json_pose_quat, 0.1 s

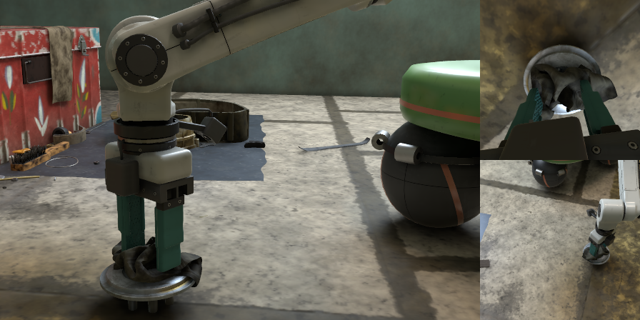R 607 -248 66, 0 0 -100, 18 -98 0, 52. Camera 902 277 326, -61 -75 -25, -78 63 1
{"arm": {"position": [0.607, -0.248, 0.066], "rotation": [0.001, 0.996, 0.088, 0.000], "gripper": 0.052}}

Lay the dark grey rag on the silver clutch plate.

{"arm": {"position": [0.607, -0.248, 0.078]}}
